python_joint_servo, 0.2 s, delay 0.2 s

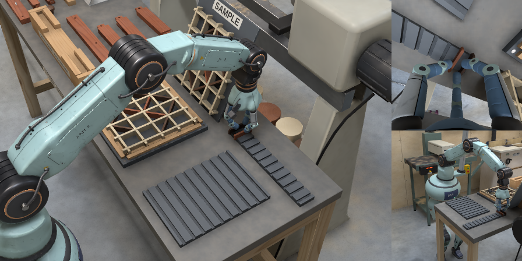R joints -3 47 61 -1 63 -86, 623 31 52, 0 0 -100, 1 100 0, 21, tips 0 -18 147, 16 9 147, -16 9 147. Torso joints 244. Base. Camera -65 -781 1092, 38 59 -71, 84 -55 -1
arm.servo_j([-0.051, 0.812, 1.068, -0.013, 1.100, -1.505])
arm.gripper.move(0.021)
arm.move_thumb(0.000, -0.018, 0.147)
arm.move_index(0.016, 0.009, 0.147)
arm.move_middle(-0.016, 0.009, 0.147)
torso.move(0.244)
base.move(0.000, 0.000, 0.000)

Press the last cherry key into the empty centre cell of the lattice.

arm.servo_j([-0.051, 0.818, 1.064, -0.015, 1.100, -1.505])
arm.move_thumb(0.000, -0.019, 0.146)
arm.move_index(0.017, 0.009, 0.147)
